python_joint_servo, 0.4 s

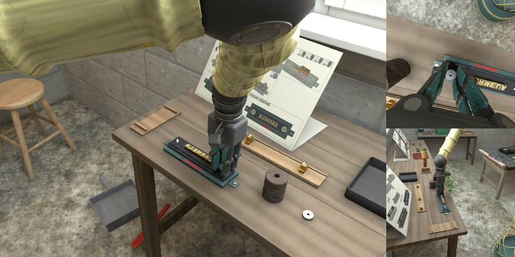R joints 113 51 32 101 -81 -49 -137, 702 -417 812, 0 0 -100, 8 100 0, 22. Torso joints 706. Base. Camera 150 -764 1416, 62 50 -61, 63 -77 0
arm.servo_j([1.966, 0.897, 0.554, 1.761, -1.418, -0.852, -2.385])
arm.gripper.move(0.022)
torso.move(0.706)
base.move(0.000, 0.000, 0.000)

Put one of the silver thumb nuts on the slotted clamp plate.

arm.servo_j([2.022, 0.834, 0.446, 1.761, -1.339, -0.772, -1.844])
arm.gripper.move(0.001)
torso.move(0.705)
